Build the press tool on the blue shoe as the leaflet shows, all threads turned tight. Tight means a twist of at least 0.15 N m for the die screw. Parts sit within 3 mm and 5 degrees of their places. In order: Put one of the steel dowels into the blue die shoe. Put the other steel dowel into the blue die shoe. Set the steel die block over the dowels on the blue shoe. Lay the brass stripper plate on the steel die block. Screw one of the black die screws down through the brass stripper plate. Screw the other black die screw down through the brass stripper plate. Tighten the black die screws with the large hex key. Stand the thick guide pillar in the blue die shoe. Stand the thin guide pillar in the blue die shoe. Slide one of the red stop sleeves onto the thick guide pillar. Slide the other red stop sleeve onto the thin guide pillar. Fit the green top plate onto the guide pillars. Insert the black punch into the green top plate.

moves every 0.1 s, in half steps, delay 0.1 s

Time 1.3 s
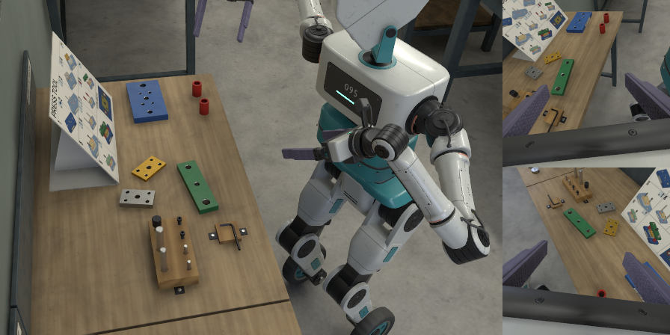C542 R489730639482567428407513535128e559724717 L547738532444557561577508563128e634751468

hold
B497500506
B488500520
B477499537
R504498500 B468499551
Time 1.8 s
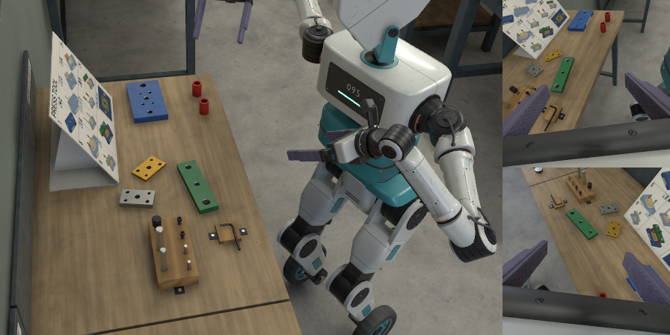C542 R490731636485567427406513531128e557724717 L552738531442557559575507566128e639751470

L504498500 B463498559
R499500498 B464498558
B469498550
B478499536
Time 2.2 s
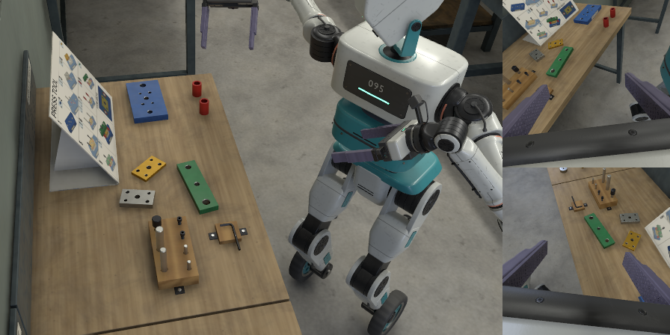C542 R498730625498567425402513514128e549724717 L577738533433557548562508578128e672751487

R498500501 B489500519
L496502500 B504500511
R498502501 B521500518
R496504495 B537501533
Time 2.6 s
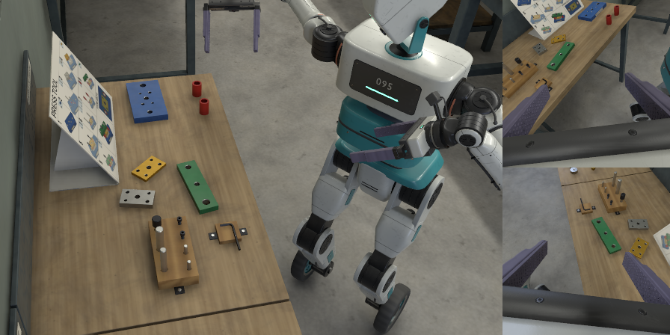C542 R499730620502566425401513508128e545724715 L584738532430557543557508582128e685751495

B547502545
R499500494 L502502495 B549502549
B545502545
B534501534
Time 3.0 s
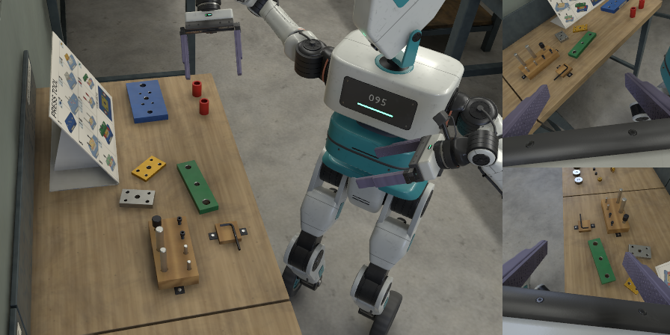C542 R488731585513567427401513495128e523724689 L584738510425557534545508589128e689751488

B518501518
R502498508 L500498504 B505500501
B503500484
B508500469
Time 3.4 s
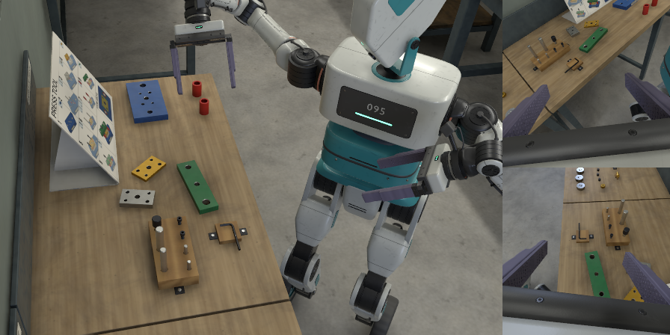C542 R485730574515567427401513491128e512724674 L584738503424557531542508590128e691751484

L497502497 B515500456
L497502497 B520499445
B524498437
R499502503 B525498431
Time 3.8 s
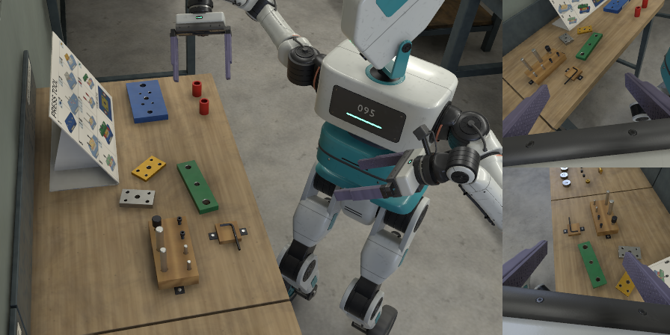C542 R480730587505567426401513505128e521724681 L567738502429557541554508583128e673751470

L498500501 B526499429
B525499430
B524499435
B521499442
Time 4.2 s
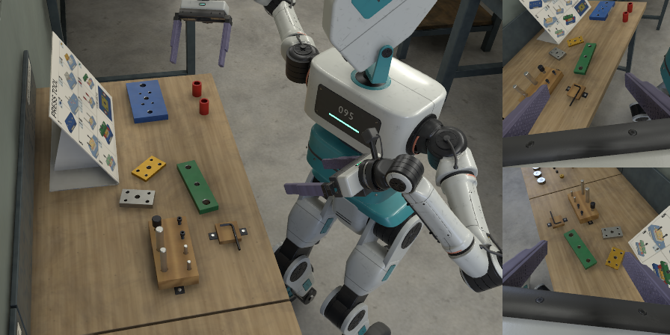C542 R476731605489567426404513526128e536724689 L543738504439557556571508570128e640751450

B517499452
B512499465
B507499479
R499498498 L502500499
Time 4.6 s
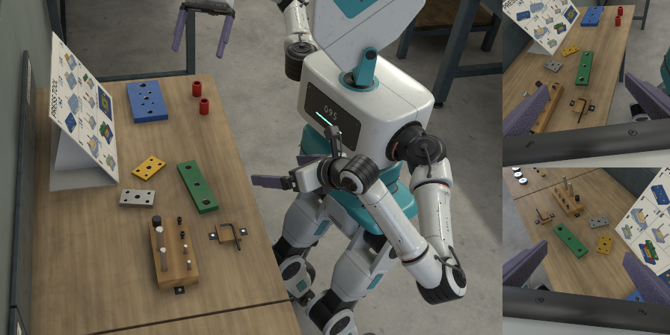C542 R475731618479566428409513539128e548724693 L528738508447557563580507560128e614751441

L504500498
R501500497
hold
hold
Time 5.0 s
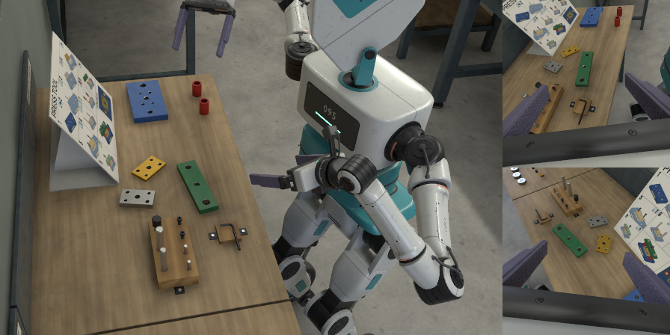C542 R476730618479567428409513539128e548724693 L528738508447557563580508560128e612751440

hold
R500504487502500499497 L507500490
R501510469503500501490 L513500481
R500518443504502500500 L523500463
R500526423506502499480 L534500449
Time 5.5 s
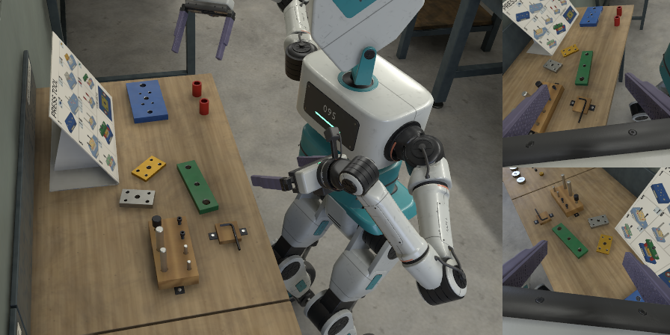C542 R475732614479567429409512539128e547724693 L529738506447557563580508559128e614751440

R499534403508502498500 L543500436
R500538390509502500491 L548500427
R501540383509502500500 L549500425
R500538385509502500490e369510459 L548502427
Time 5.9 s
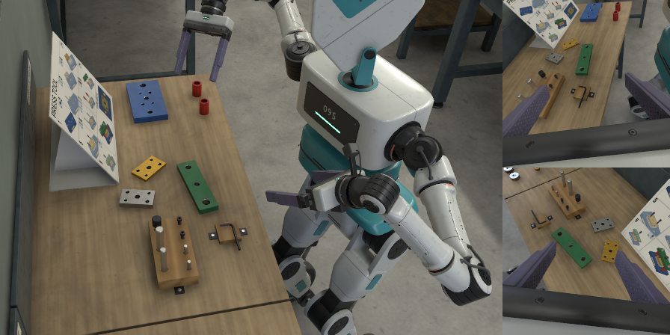C542 R475739594478572434410510542099e536719691 L538738493447557563580508560128e629750441

R498532402508502498500e359540448 L540502439
R498526419506502499500 L534500449
R500524429504504498490e369590413 L532500454
R498526415504504498500e380574388 L531502453
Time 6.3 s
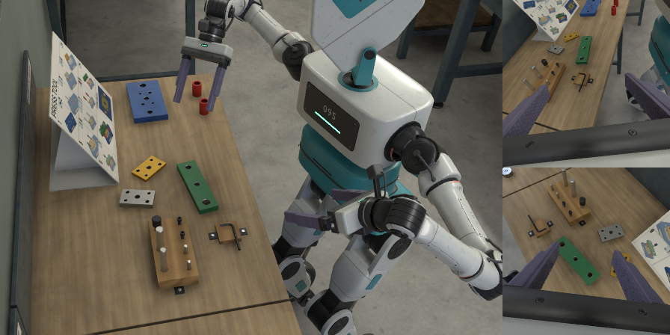C542 R475746573478577440410508543089e505728679 L547738479447557563580508560128e641747443

R500532394509502500491e386552363 L534502449
R501538383511502499500 L530500455
R503540382511504499490 L521500468
R501540383509504500500 L510502484
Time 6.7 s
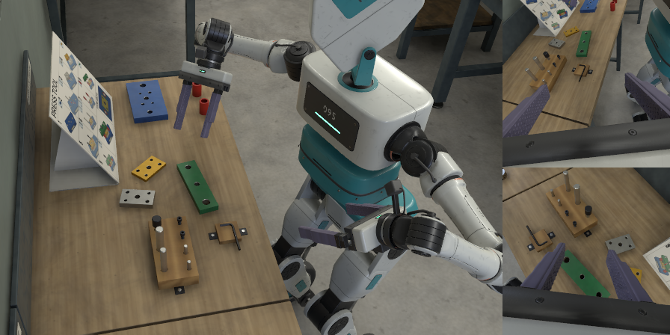C542 R475753551477580445411507546070e481741650 L554738469447557563580508559128e647744445

R501540383509504500490
R501540383508502498500
R501540383508502498491
R500540385508504498500
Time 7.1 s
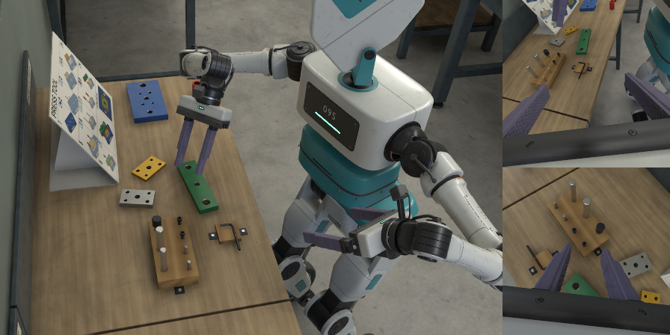C542 R475762525476584452413503549050e473743620 L556738467448557563580508559128e648744445

R500540385508504498493
R500542396508502498500
R499546412506502499500
R499546436504502498500
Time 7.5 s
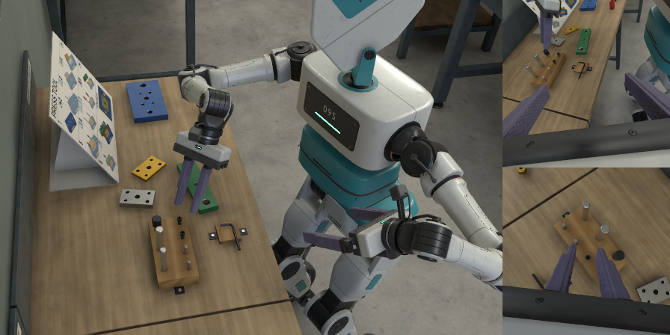C542 R476770501476588459414501552034e476742595 L556738467448557563580508559128e648744445

R499542461
R498534481
R497524495500500500497
R500514500500500500497
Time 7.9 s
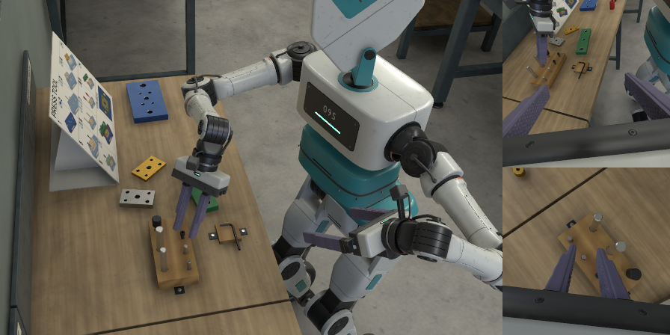C542 R475779491476589462415500553034e479745587 L556738467448557563580508559128e648744445

hold
hold
hold
hold
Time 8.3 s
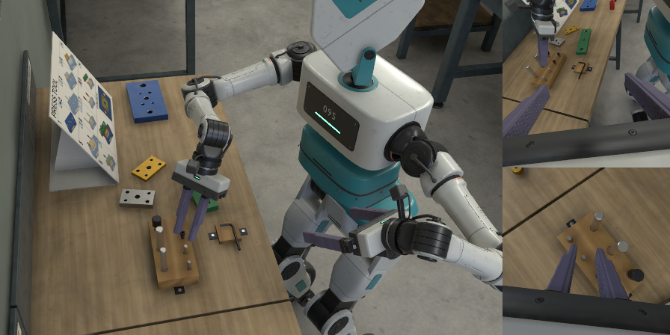C542 R475781491476589462415500553031e479745587 L556738467448557563580508559128e648744445

R500506500
R500514500
R500524500
R500532500
R500538500
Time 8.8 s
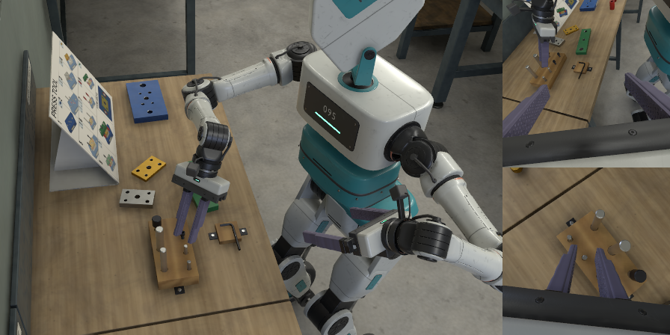C542 R475784491476589461415500552031e479747587 L556738467448557563580508559128e648744445

R500538500
R498538501
R500534500
R501526502
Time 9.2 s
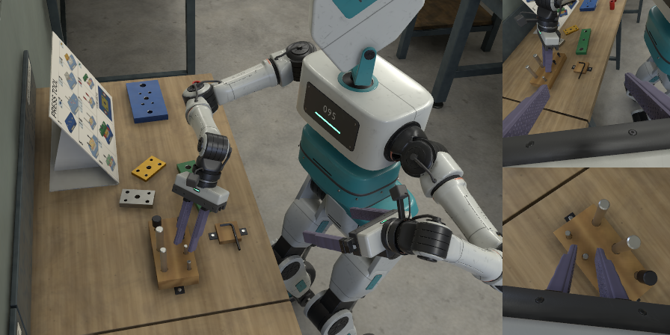C542 R475792491476589462415500553031e480751589 L556738467448557563580508559128e648744445

R500518500
R500508500
hold
R500500500500500500469
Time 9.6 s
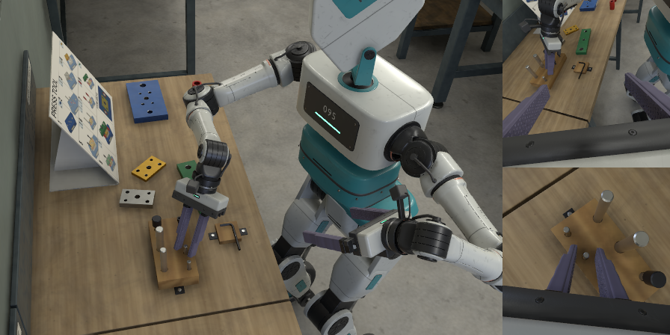C542 R475796491476589462415500553031e480753589 L556738467448557563580508559128e648744445

hold
hold
hold
hold
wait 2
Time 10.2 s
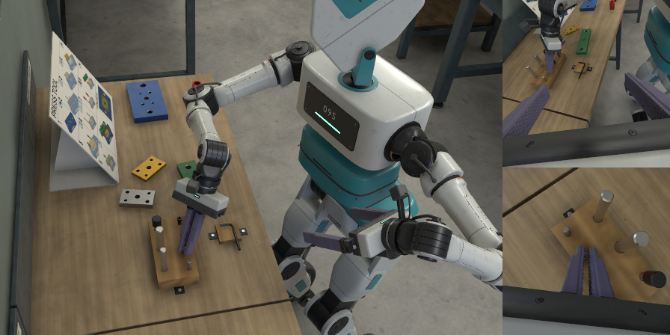C542 R475796491476589462415500553008e480753589 L556738467448557563580508559128e648744445

hold
R500492500
R500482500
R500470500
R501460502
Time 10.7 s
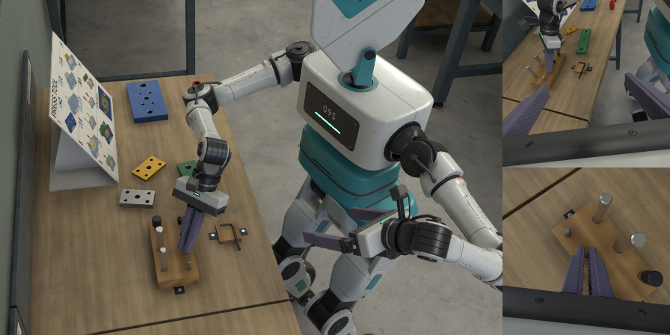C542 R475794491476589462415500553008e480752589 L556738467448557563580508559128e648744445

R498452510500502500500
R493452523500506500500
R485462549500512500500
R480478575500518500500
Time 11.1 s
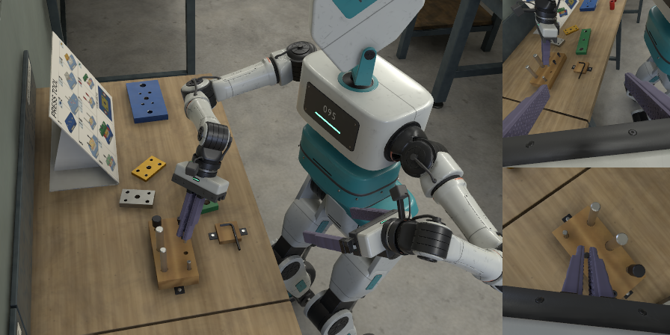C542 R474784495475589462417500555008e479748590 L556738467448557563580508559128e648744445

R472490601501526497500
R469500618501530497500
R466506626502532499500
R465506629502534499500
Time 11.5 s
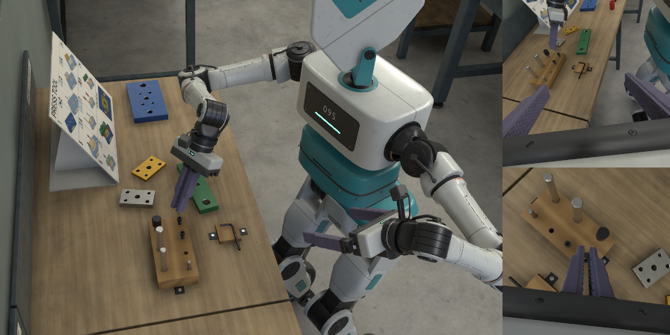C542 R468782518468589467429501570008e475748606 L556738467448557563580508559128e648744445

R466506631502534499500
R466506631502534499500
R467506632502532499500
R467506630502532499500
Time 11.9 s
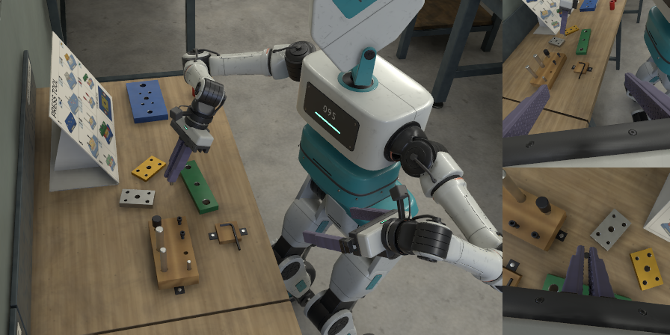C542 R461783546461589476449501586008e476749629 L556738467448557563580508559128e648744445

R467504630502534499500
R467504630502534499500
R467504630502532499500
R467506630502532499500
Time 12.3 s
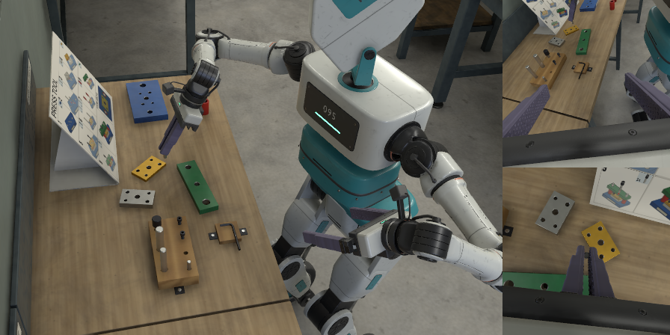C542 R454784575457589486472501596008e483745653 L556738467448557563580508559128e648744445

R467504630502532499500
R469504629502534499500
R469504629501534502500
R467504630501532502500
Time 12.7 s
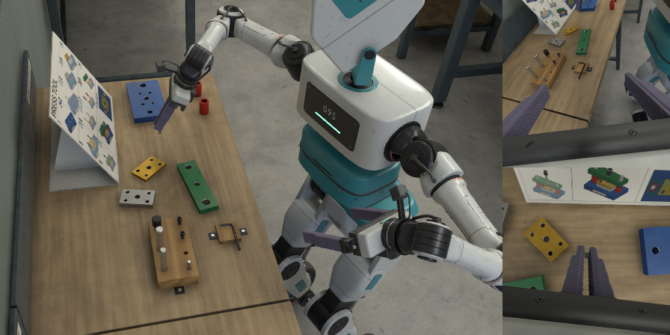C542 R447785603455589498496500600008e498735673 L556738467448557563580508559128e648744445

R470504631502532499500
R470504631502532499500
R471502628500532500500e558462526
R471502628500532500500e549474519
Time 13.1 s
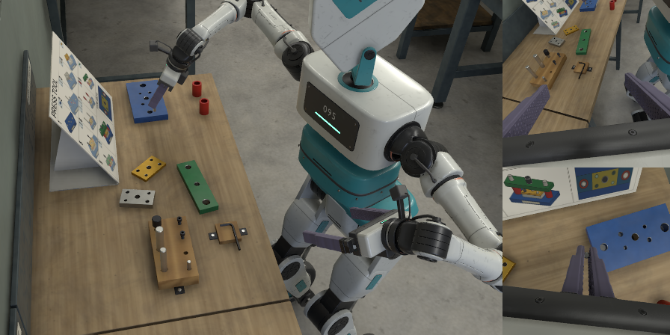C542 R440786632456589509521500598008e514723684 L556738467448557563580508559128e648744445

R472506625501532502500e536480512
R473508618503530501500e526486508
R477510599502524499500
R483512574500518500500
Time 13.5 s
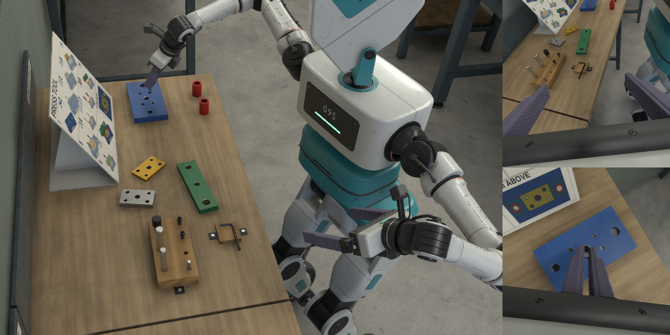C542 R434787658459589519542500591008e523718687 L556738467448557563580508559128e648744445

R490512544501512502500
R495510522503506501500
hold
R500502500500502500500
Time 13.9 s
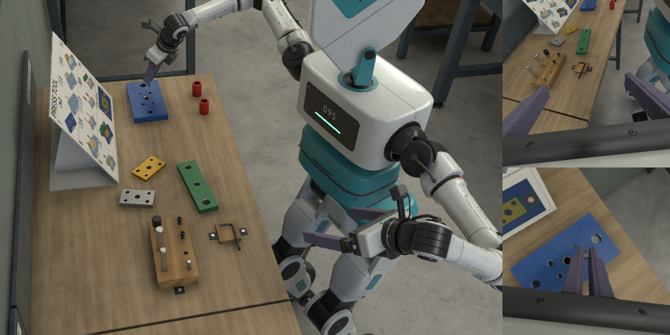C542 R432789667461589523549500587008e524717687 L556738467448557563580508559128e648744445

hold
R500500500
hold
R500506500
R501510497
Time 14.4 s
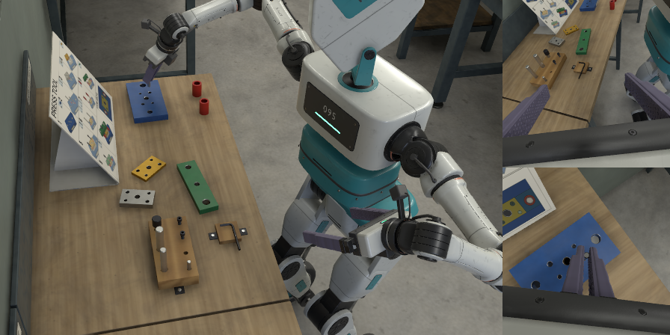C542 R432790667461589523550500587008e523717687 L556738467448557563580508559128e648744445

R501510497
R501510497
R501512497
R500512500
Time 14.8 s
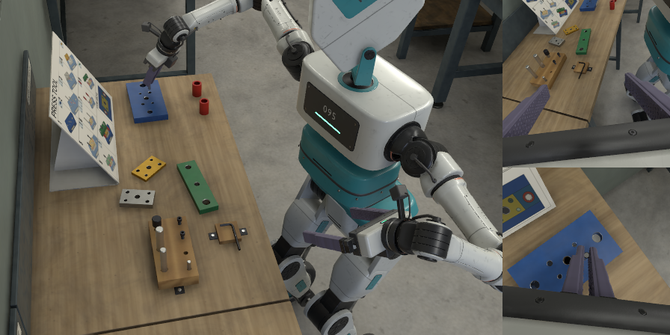C542 R432792667461589523550500587008e523717687 L556738467448557563580508559128e648744445

R500510500
R502510499
R501512497
R500512500
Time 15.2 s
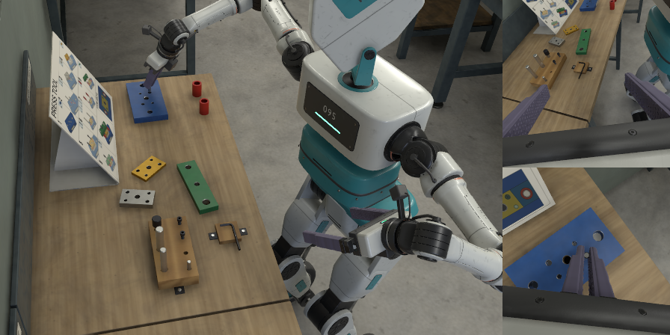C542 R432795667461589523550500587008e523718687 L556738467448557563580508559128e648744445

R498510501
R500510500
R500512500
R500512500
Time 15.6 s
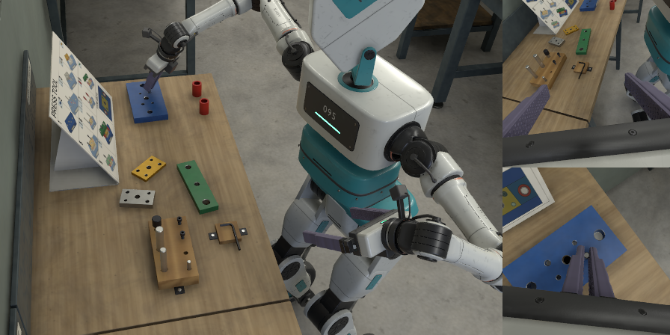C542 R432797667461589523550500587008e522718687 L556738467448557563580508559128e648744445

R500510500
R500508500
R500510500
R500512500
hold
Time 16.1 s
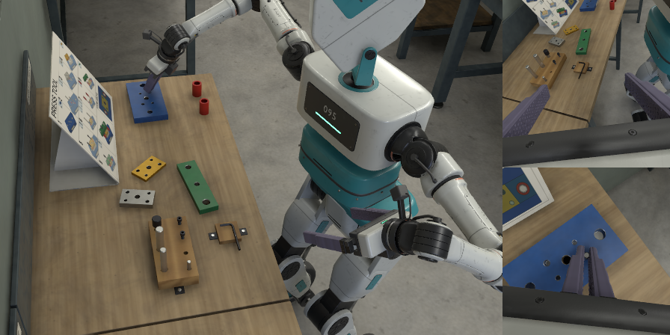C542 R432798667460589523550500587008e522718687 L556738466447557563580508559128e648744445

R500502500
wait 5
R500502500500500500514
hold
hold
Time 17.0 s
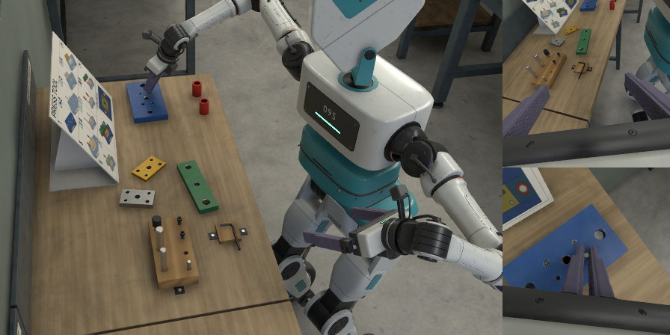C542 R432798667461589523550500587008e522718687 L556738467448557563580508559128e648744445

hold
hold
hold
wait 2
R500492500
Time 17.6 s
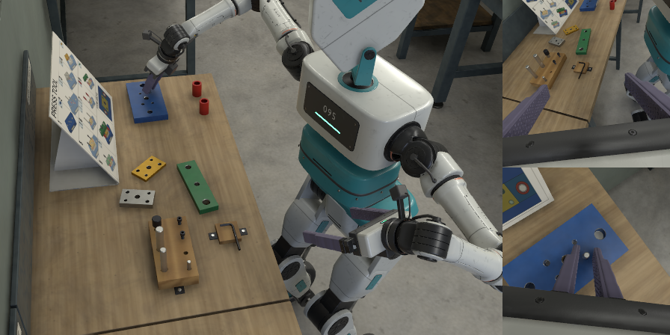C542 R432798667461589523550500587022e522718687 L556738467448557563580508559128e648744445

R500482500
R501468497500498500500
R502460490
R506456471500494500500
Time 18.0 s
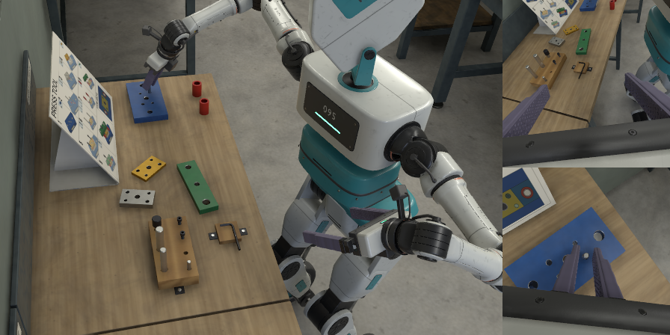C542 R432793666461589522549500587022e523717687 L556738467448557563580508559128e648744445

R511460448500488500500
R517472422500480500500
R524486399499476498500
R526492384499474498500
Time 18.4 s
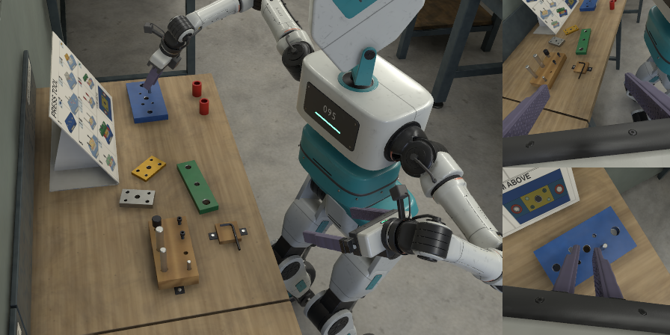C542 R435786652458589518539500592022e523717687 L556738467448557563580508559128e648744445

R528496379500472500503
R529498376500470500500
R530496374499470498500
R528496375499470498500
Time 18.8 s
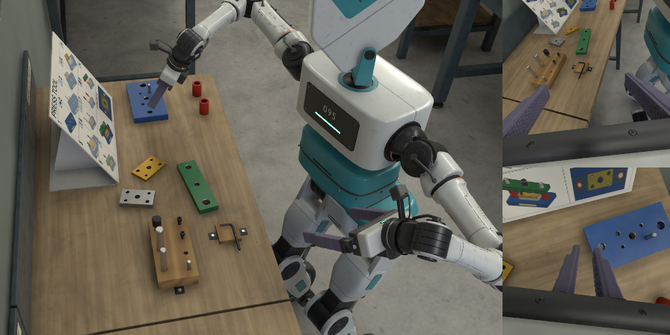C542 R441785626456589509518500598022e514723684 L556738467448557563580508559128e648744445

R528496375500470500500
R528496375498470501500
R530496374498470501500e427556428
R531496376500470500500e428550412
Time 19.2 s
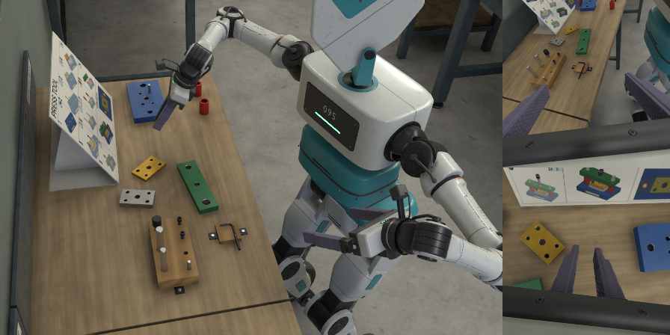C542 R448784598455589498496500600025e498736673 L556738467448557563580508559128e648744445

R531496376500470500503e434546405
R531498376499472498500e441540397
R530496374500472500500e448530398
R532496373498470501500e460522395
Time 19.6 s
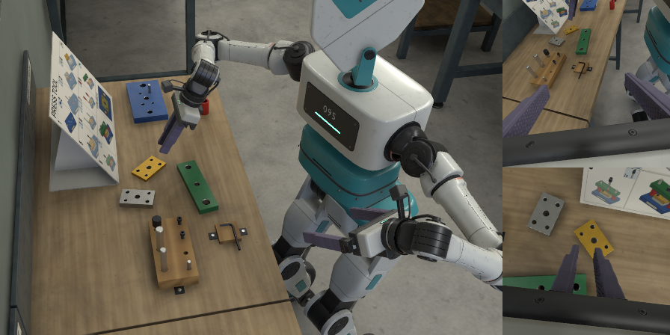C542 R455783571457589489474499597025e483746652 L556738467448557563580508559128e648744445

R532496375498470501500e468514398
R531496376499470498500e473492400
R531496376499470498500e480486405
R532494375498470501500
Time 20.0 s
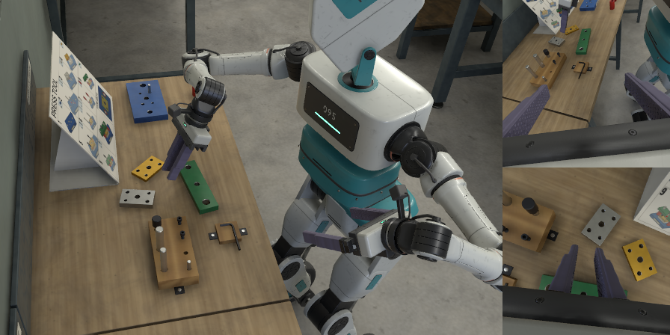C542 R461782543461590480453499588028e475748629 L556738467448557563580508559128e648744445

R532496375498470501500
R532496375497470499503
R532496375497470499500
R533496377498470501500
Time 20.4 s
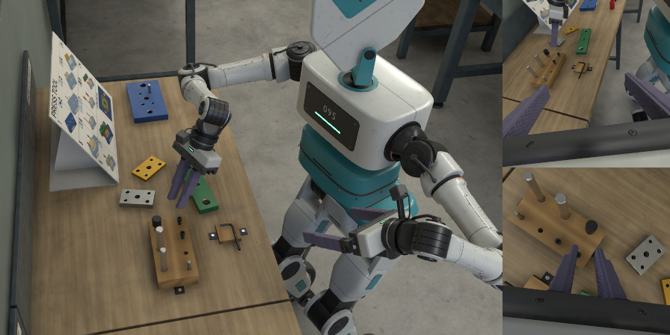C542 R469781515467590471434500575028e475747606 L556738467448557563580508559128e648744445

R531496377498470501500
R528500385498472501500
R525504398496476500500
R520510420496482500500
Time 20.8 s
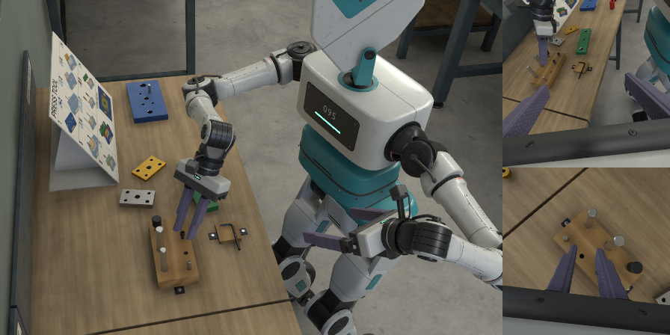C542 R476781490473590465420499559031e480744586 L556738467448557563580508559128e648744445

R513516443498486501500
R506518471498492501500
R502514490
R497508499
